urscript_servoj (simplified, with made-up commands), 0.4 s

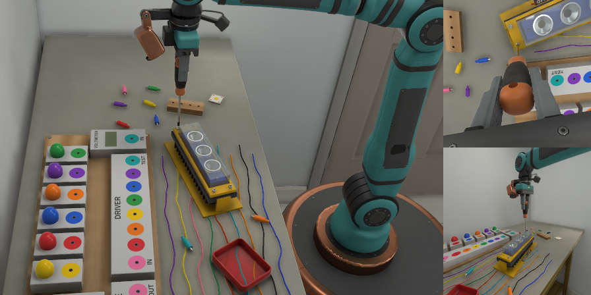R joints 2 -1 89 0 92 -9, 644 -19 232, 0 0 -100, -12 99 0, 30. Camera 772 1084 971, -17 -74 -65, -99 13 10
servoj([0.0341, -0.0192, 1.5572, 0.0021, 1.6006, -0.1529])
rq_move(185)

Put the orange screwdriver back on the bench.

servoj([0.0528, 0.0504, 1.3998, 0.0002, 1.7052, 0.0682])
rq_move(192)
